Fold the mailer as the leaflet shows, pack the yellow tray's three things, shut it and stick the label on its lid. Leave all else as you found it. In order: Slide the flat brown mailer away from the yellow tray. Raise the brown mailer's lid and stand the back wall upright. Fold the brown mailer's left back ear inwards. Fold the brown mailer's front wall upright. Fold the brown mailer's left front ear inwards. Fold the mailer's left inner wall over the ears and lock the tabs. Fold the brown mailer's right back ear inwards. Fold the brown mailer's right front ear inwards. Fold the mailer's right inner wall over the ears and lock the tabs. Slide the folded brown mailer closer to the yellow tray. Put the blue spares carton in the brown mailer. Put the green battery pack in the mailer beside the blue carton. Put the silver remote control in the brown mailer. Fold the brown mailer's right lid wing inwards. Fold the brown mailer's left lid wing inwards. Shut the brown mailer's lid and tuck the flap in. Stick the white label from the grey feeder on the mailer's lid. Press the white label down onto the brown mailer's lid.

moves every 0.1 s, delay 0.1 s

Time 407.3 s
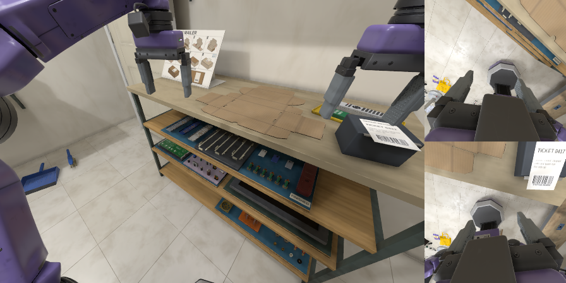C538 R568534310500600500598500480094e598518242 L473536346500600500598500480094e431517283 E512538

hold
R500499500 L500499500
R500497500e500497500 L500497500e500497500
R500493500e500493500 L500493500e500493500
R500488500e501488500 L500489500e500488500
R500484500e501484500 L500484499e500484500
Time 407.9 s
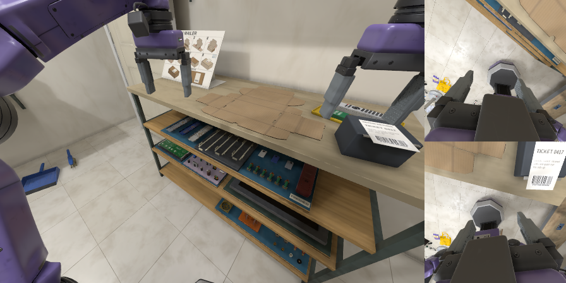C538 R568533310500600500598500480094e598518242 L473536346500600500598500480094e431517283 E512538

R500480500e501480500 L500480499e500480500
R500477500e500476500 L500476500e500476500
R500473499e499473500 L500472500e501474500
R500469499e497471499 L500469500e503472500
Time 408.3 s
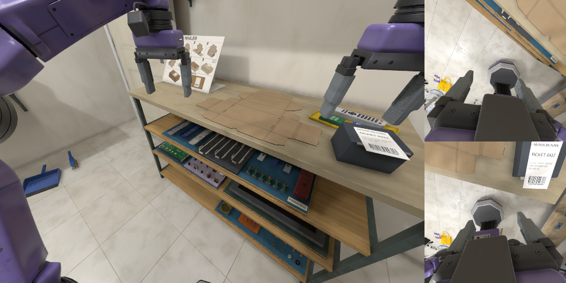C538 R568533310500600500598500480094e598519242 L473535345500600500598500480094e431518283 E512538

R500467499e495470499 L500467500e505472500
R500469500e497471500 L500469500e503472500
R500470500e498472500 L500470500e502472500
R500472500e500473500 L500473500e500472500
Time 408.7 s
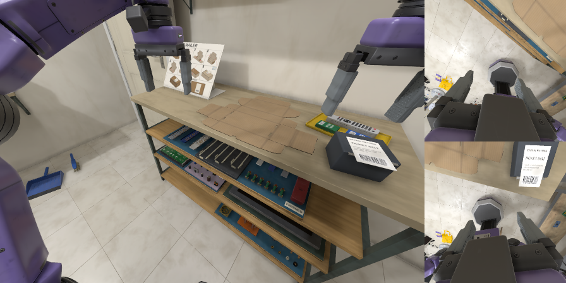C538 R568532310500600500598500480094e597517242 L473534345500600500598500480094e432517283 E512538

R500473500e500473500 L500473500e500472500
R500473500e500473500 L500473500e500473500
R500474500e501473500 L500474500e499473500
R500473500e500473500 L500473500e499473500
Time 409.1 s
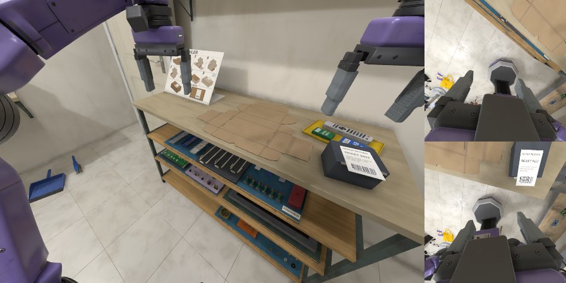C538 R568532310500600500598500480094e596518242 L473534345500600500598500480094e432518283 E512538

R500472500e499472500 L500472500e500473500
R500473500e500473500 L500472500e500473500
R500473500e500473500 L500473500e500473500
R500472500e500473500 L500473500e500473500
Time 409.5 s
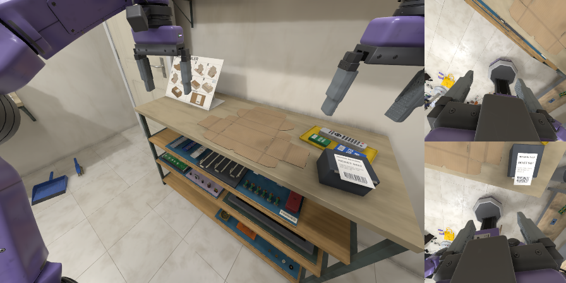C538 R568532310500600500598500480094e596518242 L473534345500600500598500480094e432518283 E512538

R500473500e500473500 L500473500e500473500
R499473500e500473500 L500473500e500473500
R500474500e501473500 L500473500e499473500
R500472500e500472500 L500472500e500472500
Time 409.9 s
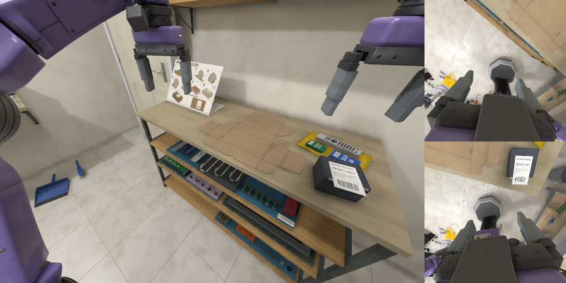C538 R568532310500600500598500480094e596518242 L473534346500600500598500480094e432518283 E512538

R500472500e500472500 L500472500e500472500
R500472500e500473500 L500473500e499472499
R500472500e500472500 L500472499e500472499
R500472500e500473500 L500472499e500472500
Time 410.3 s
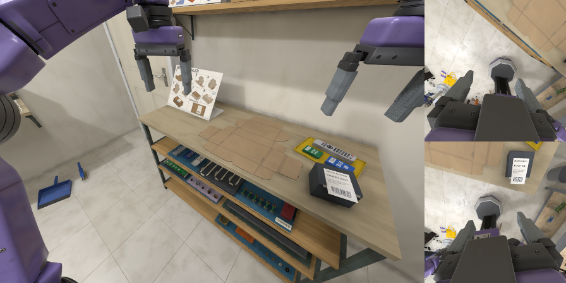C538 R568532310500600500598500480094e596518242 L473534346500600500598500480094e432518283 E512538

R500473500e501473500 L500473500e499473500
R500472499e500473500 L500472500e500473500
R500473500e501473500 L500473500e500473500
R500473500e500473500 L500472500e500473500
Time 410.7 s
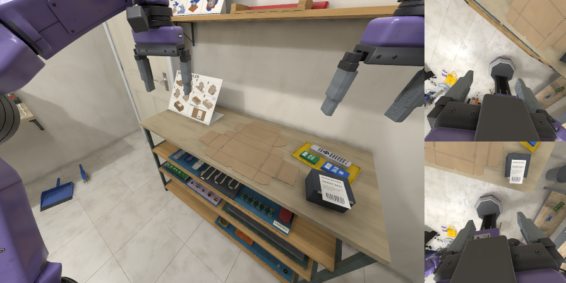C538 R568532310500600500598500480094e596518242 L473534345500600500598500480094e432518283 E512538

R500474500e501473500 L500474500e499473500
R500474500e501473500 L500474500e499473500
R500473500e501473500 L500474500e499473500
R500472500e499472500 L500471500e501472500
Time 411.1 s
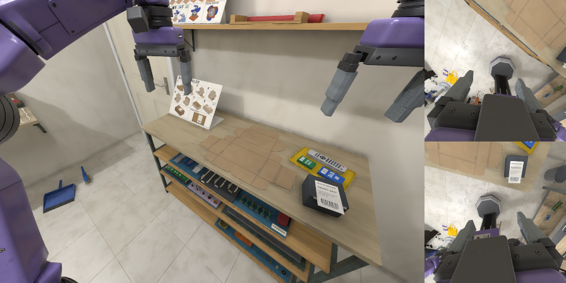C538 R568532310500600500598500480094e597518242 L473534346500600500598500480094e432518283 E512538

R500472500e500472500 L500472500e500472500
R500472499e500472500 L500472500e500472500
R500473499e501473500 L500473500e499472500
R500472500e500472500 L500472500e500472500
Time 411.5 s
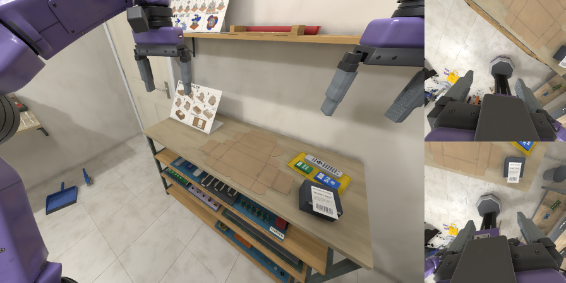C538 R568532310500600500598500480094e597518242 L473534346500600500598500480094e432518283 E512538

R500472500e499472500 L500471500e500472500
R500472500e499472500 L500472500e500472500
R499473500e500473500 L500473500e499473500
R499474500e502474500 L500475499e498473500
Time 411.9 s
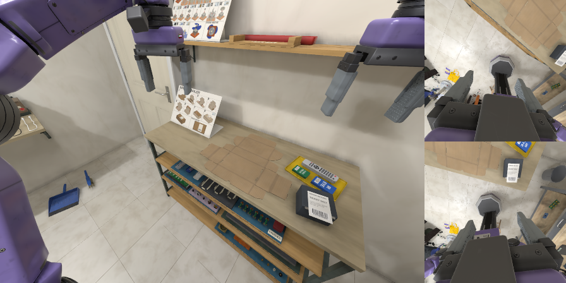C538 R568532310500600500598500480094e597518242 L473534346500600500598500480094e432518283 E512538

R500477500e505475501 L500478499e495474500
R500482500e505479500 L499481500e495477500
R500486500e504484500 L499486500e497483500
R500491500e502490500 L500490500e499490500
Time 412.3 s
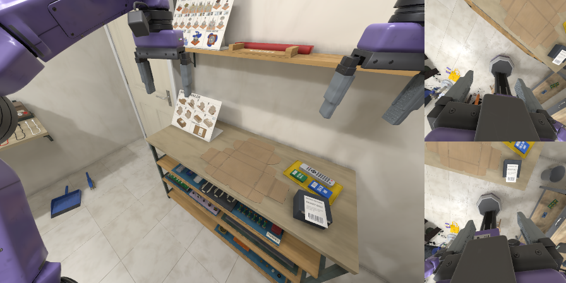C538 R568533310500600500598500480094e598518242 L473535345500600500598500480094e431517283 E512538

hold
hold
hold
hold
R503525498501500501460 L498525494500500499460
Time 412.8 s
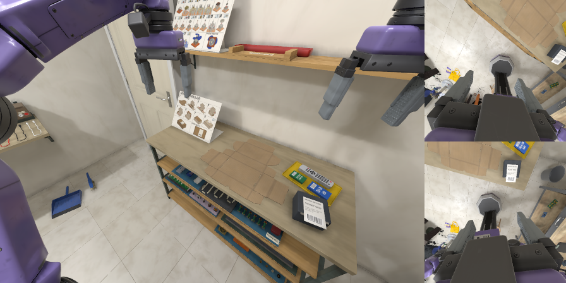C538 R568534310500600500598500480094e598518242 L473536345500600500598500480094e431517283 E512538

R505551496501500501460 L495551489500500498460
R508573495502500502460e553539497 L493571484501500498460e440520498
R508579495502500502485e551544497 L493577483501500497478e441526500
R508580495502500503500e547546497 L493578482502501497500e447530501
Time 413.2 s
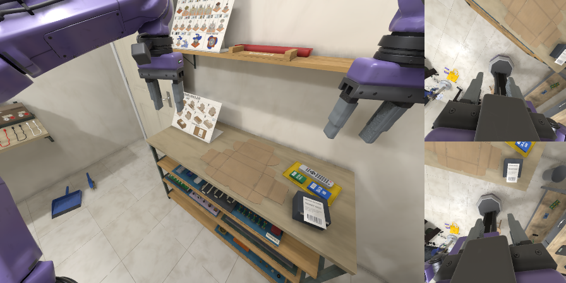C538 R569547309499600501598501480047e608524241 L472549343501600500598499480052e420520282 E512538

R508580495502500503500e540545495 L493579482501501497500e453532502
R508580494502500502500e535545494 L492579481501501497500e458533502
R508580494502500502500e531544493 L492579481501500497500e463534503
R508581494502500502500e527544492 L493579481501500497500e466536503
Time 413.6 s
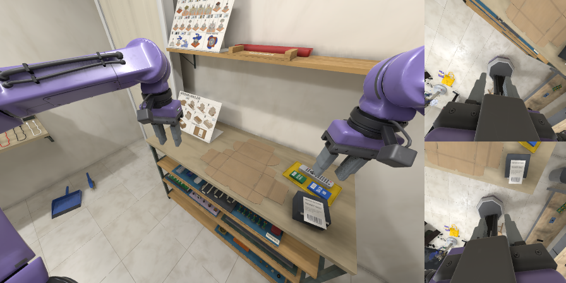C538 R572574308496600503598504479041e622539240 L470575337504600502598496480039e403530283 E512538

R508581494502499502500e523543491 L493579481501500497500e470537503
R508581494502499502500e520542490 L493579482500500497500e473537503
R508576494502500502500 L493574482500501497500e478535503
R505554496502500502500 L495553487e485525502
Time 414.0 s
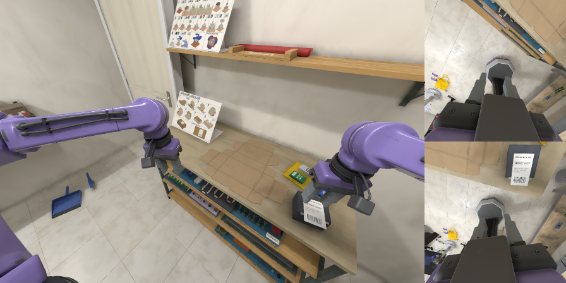C538 R575601306494600505598507480041e631554238 L467601331508600503598493480039e393542283 E512538

L497528492
R501509499 L499509497
hold
hold
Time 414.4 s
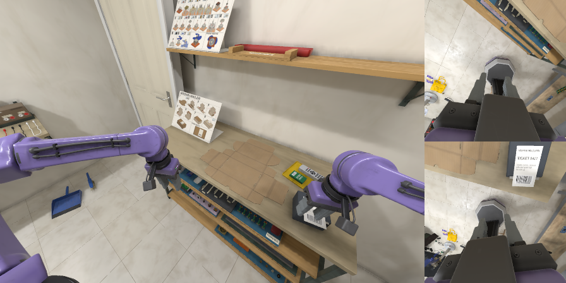C538 R576614305492599507598509480041e633560236 L466614328509599503597491479039e389549284 E512538

R500500500
B500500502
B501500508
B502500518
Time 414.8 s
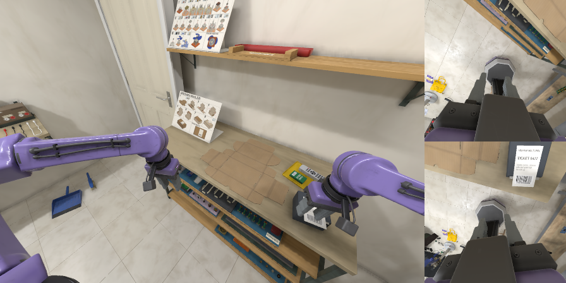C538 R576615305492599507598509480041e633561235 L466615328509600503597491479039e389549284 E512538

B503500528
B503500537
L498500500 B504500544
R499499500 B505500552
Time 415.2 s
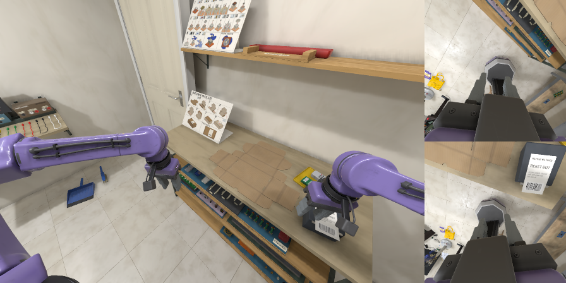C538 R576615305492599507598509480041e633561233 L466615328509600503597492479039e390548286 E512538

R499499500 L499500499500499500500 B506500559
R499500501 L499500500 B507500566
B507500572
R499500501 B508501576
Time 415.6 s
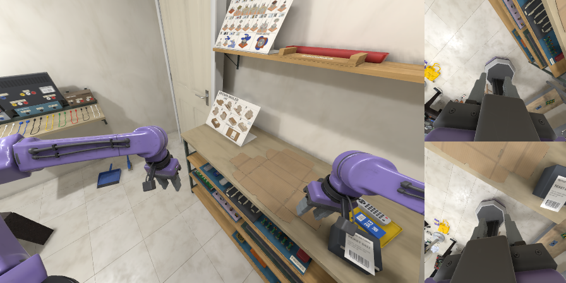C538 R576614305492599507598509480041e633560232 L466615328509600503598492480039e390549286 E512538

B508501580
B508501582
B508501583
B508501584
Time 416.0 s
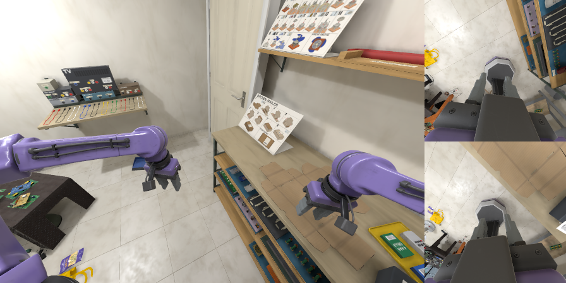C538 R576614305492599507598509480041e633560231 L466615328509600503598491480039e391549287 E512538

B508501583
B508501581
B508501578
B508501575
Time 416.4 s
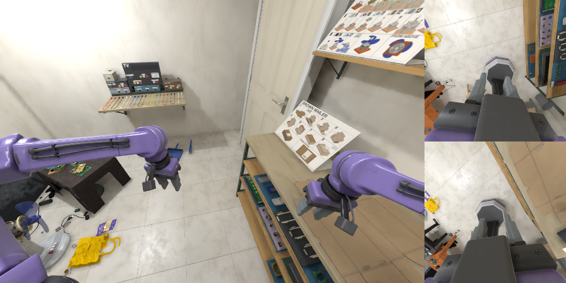C538 R576614305492599507598509480041e633560236 L466615328509600503598491480039e389549284 E512538

B507501570
B506500564
B506500557
B505500550
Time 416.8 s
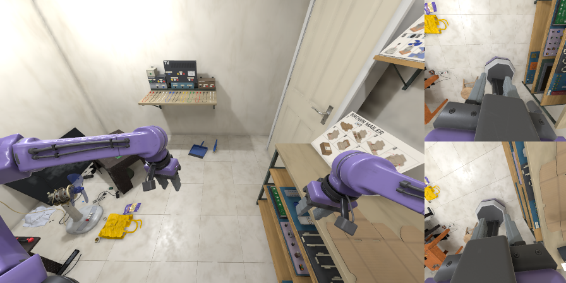C538 R576614305492599507598509480041e633560233 L466615328509600503598491480039e390549285 E512538

B504500542
R501500499 L501500500 B503500534
B503500525
B501500516
